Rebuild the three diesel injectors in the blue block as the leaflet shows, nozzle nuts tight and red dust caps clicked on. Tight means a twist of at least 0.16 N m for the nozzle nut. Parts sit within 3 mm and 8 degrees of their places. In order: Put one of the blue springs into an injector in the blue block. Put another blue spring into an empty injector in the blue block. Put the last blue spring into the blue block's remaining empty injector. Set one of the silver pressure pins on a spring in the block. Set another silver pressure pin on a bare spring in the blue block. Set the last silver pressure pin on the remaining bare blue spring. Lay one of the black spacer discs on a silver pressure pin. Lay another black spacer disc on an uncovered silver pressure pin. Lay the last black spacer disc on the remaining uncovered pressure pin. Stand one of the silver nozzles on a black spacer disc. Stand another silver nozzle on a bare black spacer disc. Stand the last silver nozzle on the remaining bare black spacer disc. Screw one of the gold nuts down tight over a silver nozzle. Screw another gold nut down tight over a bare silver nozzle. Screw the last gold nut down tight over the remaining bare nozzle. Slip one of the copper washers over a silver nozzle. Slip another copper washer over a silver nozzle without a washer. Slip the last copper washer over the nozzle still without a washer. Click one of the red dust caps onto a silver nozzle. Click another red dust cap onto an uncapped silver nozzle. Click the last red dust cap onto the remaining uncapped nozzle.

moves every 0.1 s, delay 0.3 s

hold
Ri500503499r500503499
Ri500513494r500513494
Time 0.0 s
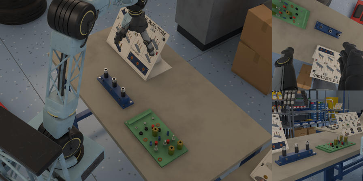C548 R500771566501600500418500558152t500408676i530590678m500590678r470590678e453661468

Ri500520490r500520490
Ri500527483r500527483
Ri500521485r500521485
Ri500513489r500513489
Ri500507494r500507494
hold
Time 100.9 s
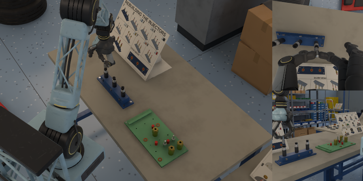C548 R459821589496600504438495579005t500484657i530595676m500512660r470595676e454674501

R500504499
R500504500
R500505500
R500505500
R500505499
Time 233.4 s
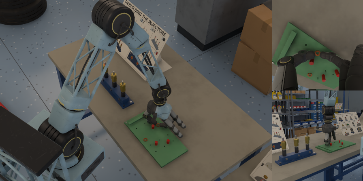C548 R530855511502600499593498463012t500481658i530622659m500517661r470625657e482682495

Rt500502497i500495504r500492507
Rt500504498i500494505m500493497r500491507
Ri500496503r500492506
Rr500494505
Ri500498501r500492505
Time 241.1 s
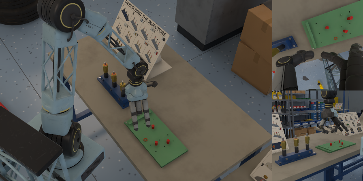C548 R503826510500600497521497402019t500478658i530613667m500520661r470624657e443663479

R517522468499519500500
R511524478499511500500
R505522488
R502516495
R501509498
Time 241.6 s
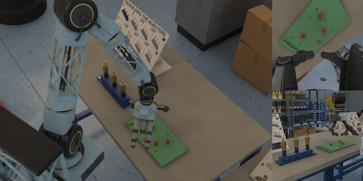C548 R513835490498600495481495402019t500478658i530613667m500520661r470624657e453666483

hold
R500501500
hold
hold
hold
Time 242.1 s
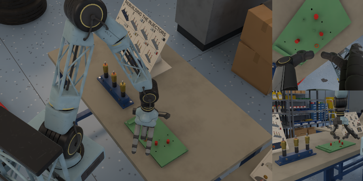C548 R514840488499600495480495402019t500478658i530613667m500520661r470624657e460669488

R500511500
R500524500
R500530500499500500500
R500526500
R499519500
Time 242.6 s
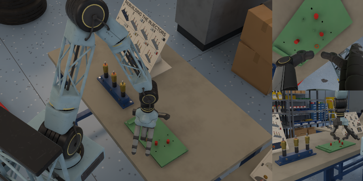C548 R514844488499600495480495402019t500478658i530613667m500520661r470624657e462670489

R500514499
R500508499
R500504500
hold
hold
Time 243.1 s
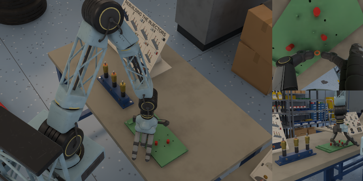C548 R514855488499600494480494402019t500478658i530613667m500520661r470624657e474677495

hold
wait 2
Rt500503500i500512490m500496499
Rt500504500m500494499
Rt500504500m500495500
Rt500504500m500495500
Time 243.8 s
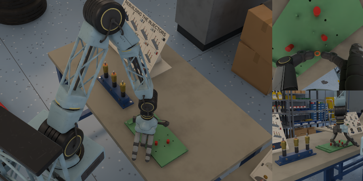C548 R514855488499600494480494402018t500478658i530613666m500520660r470624657e475678495

Rt500500499i500502498m500498498r500499501
Rt500501499i500498502m500494496r500494505
Ri500494505r500493506
Rt500502499i500493506m500494497r500492506
Ri500493505r500492506
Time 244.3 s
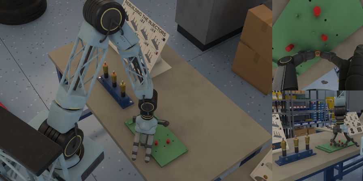C548 R514855488499600494480494402012t500481658i530622659m500517661r470624657e475678495

Rt500503499i500495504r500492506
Ri500497502r500492505
R500493501t500504499i500499500m500493497r500492505
R499480502i500498501m500492496r500492505
R494469512500499500500t500504498i500495503r500492505e466481488
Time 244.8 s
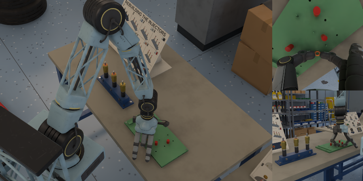C548 R514855488499600494480494402012t500481657i530611668m500516660r470613666e475678495

R487465528501496500500i500492505r500492504e463477479
R482467540500494500500e464480480
R480472544500494500500t500505497m500493497r500495502
R479475547500494500500
R479476549501494500500
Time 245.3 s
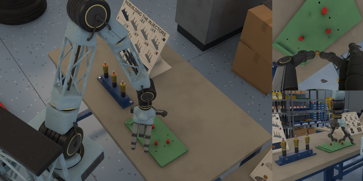C548 R510842496499600495483495401012t500480658i530604672m500516660r470599674e463671490

R477475550501493501500
R477474550501493501500
R478475551501493500500
R478475551501493500500
R478475549501494501500
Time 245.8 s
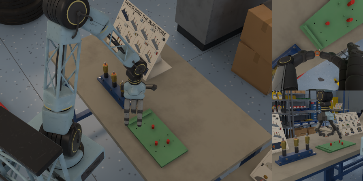C548 R499829521500600496495496400012t500480658i530602674m500516660r470596676e446665486

R479477546501495501500
R482483540501495501500
R487494529
R492503517
R497507507501500500500
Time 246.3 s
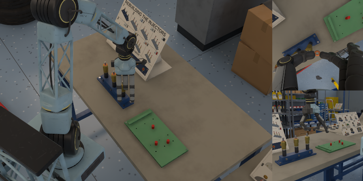C548 R487816547501600497506497400012t500480658i530602674m500516660r470596676e437664485

R500505502
hold
R500501500
hold
hold
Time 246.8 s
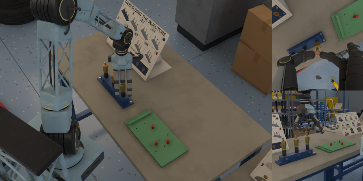C548 R485817553500600497508497400012t500480658i530602674m500516660r470596676e436666490

hold
hold
R500502499502500501500
R500504499504500502500
R501505498
R501506499502500500500
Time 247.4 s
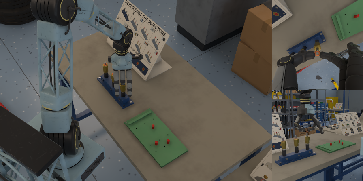C548 R484817553500600498508498400012t500480658i530602674m500516660r470596676e436666490

R500506500
R500506500
R500505500
R499506500
R500506500
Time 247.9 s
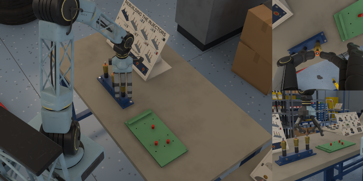C548 R485820553499600502508502400012t500480658i530602674m500516660r470596676e437666489

R500506500
R500506500
R500506499
R500506499
R500505500
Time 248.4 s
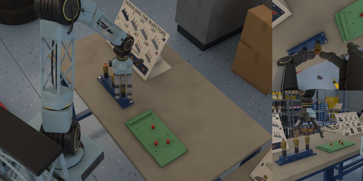C548 R485823553499600502508502400012t500480658i530602674m500516660r470596676e438667492

R500500500
hold
hold
hold
hold
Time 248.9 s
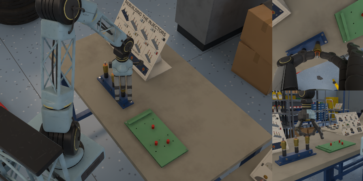C548 R484825553499600502508502400012t500481658i530602674m500516660r470596676e438668493

hold
Ri500499500r500499501
Rt500502499m500497499r500499500
R500500500500499500500t500499500i500501500m500499500r500500499
R500500500500498500500m500501500r500501500
R500500500500498500500r500501500
R500500500500498500500t500498500m500502500
R500497500t500497500i500499500m500503500
R501486499t500498500
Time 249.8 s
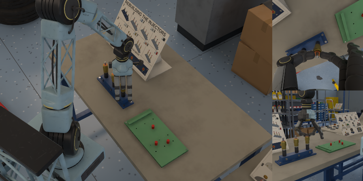C548 R484825553499600502509502400012t500480658i530603673m500516660r470595675e439668493

R503475496500499500500i500508494m500502500r500511494
R510471483500497500500i500513491r500517491
R518475469499494500500i500515490r500517490
R525490458499492500500t500501500i500514490r500516489
R527506454499491500500i500510492r500512490
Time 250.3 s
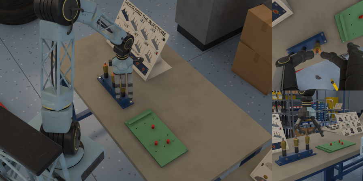C548 R485820553499600502511502401018t500478658i530603673m500519660r470598675e438666489

R527518453499491500500i500507494r500509493
R528521453499490500500r500505496
R527522453499490499500
R527522454499490499500
R527522454499491499500
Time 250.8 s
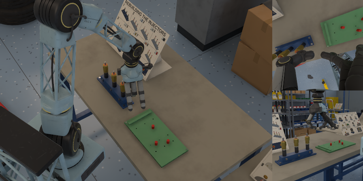C548 R497817532499600501525501403018t500478658i530622659m500519660r470622659e442662477

R528521454499491499500
R527521454499491499500
R525521455499491499500r500500499e525508505
R524520457499491499500e526509505
R523518461499492499500r500502498
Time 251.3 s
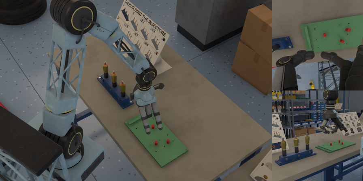C548 R512829507499600500542500409017t500479658i530624657m500519660r470624657e454664478

R519514468499495499500
R514511476499497499500
R508507486
R504503493500500499500
R502501497
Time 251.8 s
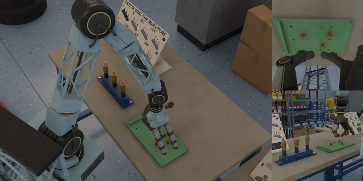C548 R524839486500600499555499417017t500479658i530624657m500519660r470622660e469668478

hold
hold
hold
hold
R500509500
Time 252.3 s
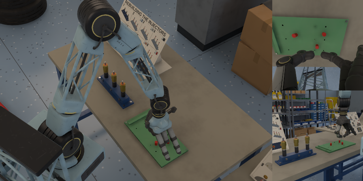C548 R527841482501600499556498417017t500479658i530624657m500519660r470623658e472669477

R501517500
R501521500
R500519500
R500514500
R500510500
R500505500
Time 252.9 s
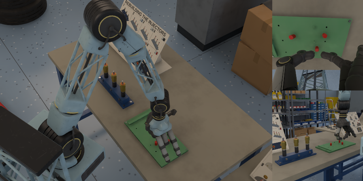C548 R527846482501600498556498417017t500479658i530624657m500519660r470623658e478672479

hold
R500501500
hold
hold
hold
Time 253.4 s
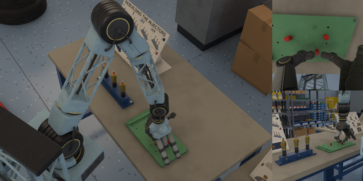C548 R527851482501600499556498417017t500479658i530624657m500519660r470623658e482675481

hold
Rt500503500m500496500r500502498
Rt500505500m500495500
Rm500495500
Rt500504500m500494500r500502498
Rt500503500m500495500
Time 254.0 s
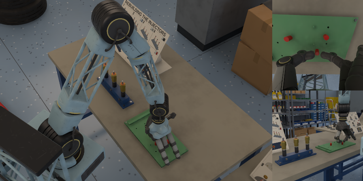C548 R527851482501600499556498417014t500480658i530624657m500518660r470623659e483675480

Rt500501500m500498500
Rt500501499i500499501m500497498r500502498
Rt500502498i500493506m500495497r500498502
Rm500495497r500495504
Rt500504498i500492506m500494497r500493505
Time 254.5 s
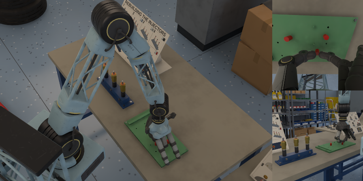C548 R527851482501600499556498417006t500483658i530624657m500513661r470622660e483675480

Ri500492506r500494504
Ri500492506r500498502
Rt500503498i500492505r500501499
R500492500t500505497i500493504m500492496
R500478500t500506497i500494504m500490495r500499500
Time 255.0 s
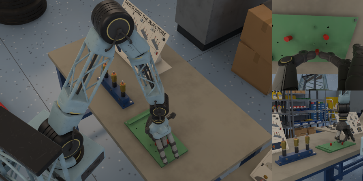C548 R527851482501600499556498417006t500483658i530614666m500513660r470609669e483675480

R496463505i500492504r500494503e465479486
R492452512500498500500t500507496i500493504r500492505e455475479
R488449520500495500500r500492505e450476477
R481452532499491501500i500495502r500493504e451480478
R474460542499489501500
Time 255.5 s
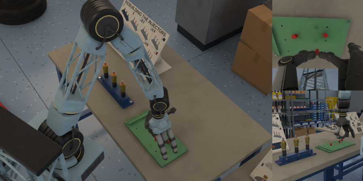C548 R526840483501600499556498417006t500483658i530602673m500512660r470607670e475670477

R470469548499488501500
R468477551500487501500
R467484554500487501500i500499501r500498501
R466488556500487501500
R465491556500487501500
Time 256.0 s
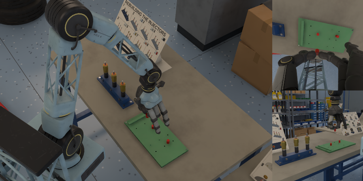C548 R515820500502600499568498427005t500483658i530596676m500512660r470599675e451661467

R466492556501487500500
R466492555501487501500
R465492555501487501500
R465493556501488501500
R466493556501488501500
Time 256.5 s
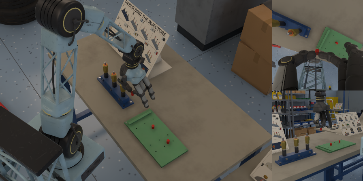C548 R496813532502600499584497447005t500483658i530595677m500512660r470597676e444660470

R466492555500487501500
R466492555501487500500
R466493555501487500500
R467494553501488501500
R469497551501489501500
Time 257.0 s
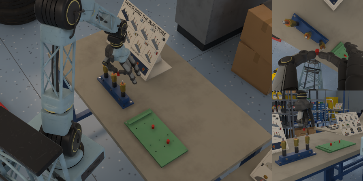C548 R478809561502600498595498467005t500483658i530595677m500512660r470597676e441663481

R474503542501492501500
R483512527501496500500
R492517514
R497513504
R500507501
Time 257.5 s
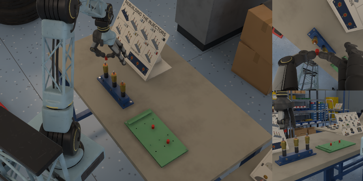C548 R462808586502600499599498485005t500483658i530595677m500512660r470597676e438669496

hold
hold
hold
R500500499
hold
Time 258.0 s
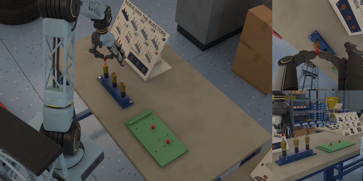C548 R460813588502600500599498486005t500483658i530595677m500512660r470597676e438672501

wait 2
R500501500499500501500
R500503500498500501500
R500505500498500502500
R500505500
R501505500
R500506500
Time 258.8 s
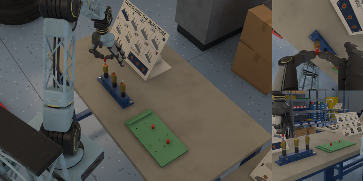C548 R460814588501600499599499486005t500483658i530595677m500512660r470597676e438672501

R500506500
R500506499
R500506499
R500506500
R500506500
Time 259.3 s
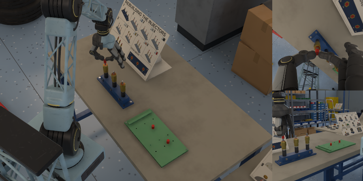C548 R460817588499600498599500486005t500483658i530595677m500512660r470597676e439674504

R500505500
R500506500
R500508500
R500510499
R500511499
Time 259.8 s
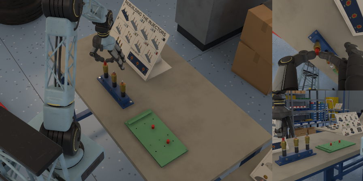C548 R460819588499600498599500486006t500483658i530595677m500512660r470597676e439674505

R500500500
hold
hold
hold
hold
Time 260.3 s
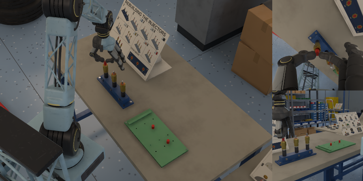C548 R460820588499600498599500486006t500483657i530595677m500513659r470597676e439675505

hold
R500500499
R501499499
R501498499
R500497500
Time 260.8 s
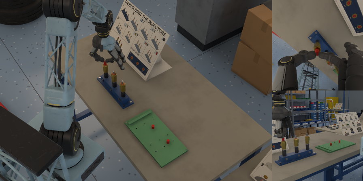C548 R460819588499600498599500486006t500483658i530595677m500512660r470597676e439675505

hold
R500498500
Rm500490494r500499500
hold
hold
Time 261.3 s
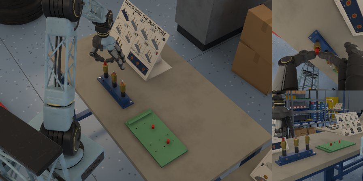C548 R460819588499600498599500486005t500483658i530595677m500512661r470597676e439674505

R500500500r500498500
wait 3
R500499499t500504498m500493497
R500498499500501500500t500501500m500499500
Rt500499500m500501500
R500498500500502500500
Rt500498499m500502499
R500496500500502500500m500502500
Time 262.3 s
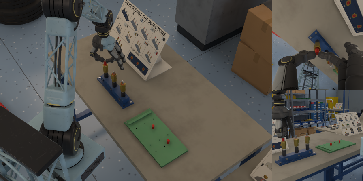C548 R460819588499600498599500485005t500483659i530595677m500512661r470594676e439674505

R501485498t500496499i500502499m500505500r500502499
R504474494t500497500i500512493r500512494
R517474478t500499500i500517491r500516491
R530482462i500519488r500521488
R537496451500500500500i500516489
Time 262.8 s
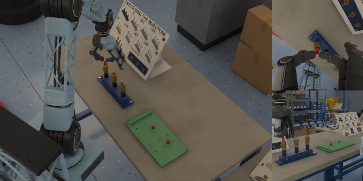C548 R460818588499600498598500482009t500481658i530595677m500514661r470594676e439673503

R538506449i500512490r500511492
R538512450i500508493r500507494
R539512450i500505496
R540512449500500499500r500504497
R539512449
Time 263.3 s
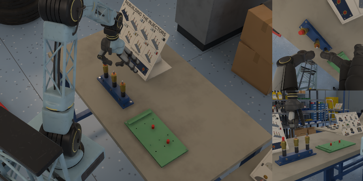C548 R473809572500600499598500483015t500480658i530618663m500518661r470618663e442666488

R538512449
R539512450
R539512449500500499500
R538512450
R538515450
